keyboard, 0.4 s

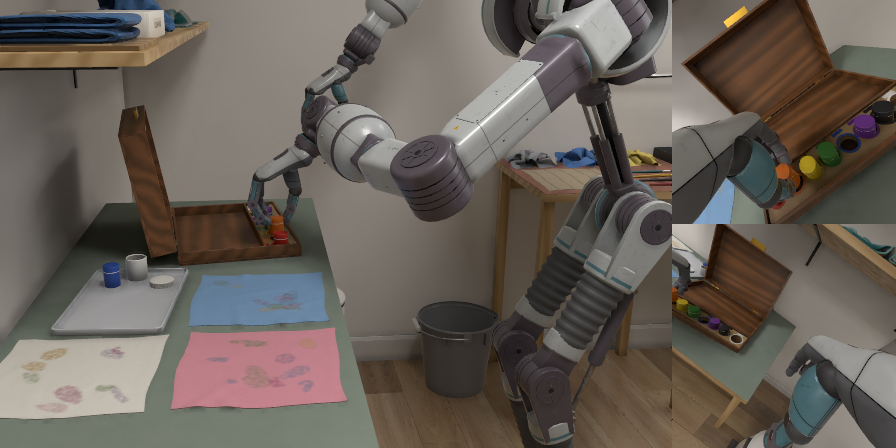R -34 344 2138, 1 100 0, -98 1 -19, 62, tips 21 2 153, 21 114 155, 8 55 93. L -137 477 1656, 0 100 -1, 99 0 15, 22, tips 22 -35 153, 30 -77 155, 6 -79 155. Base. Camera 553, 0 29 96, 100 0 0

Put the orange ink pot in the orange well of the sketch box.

L> f9 x15
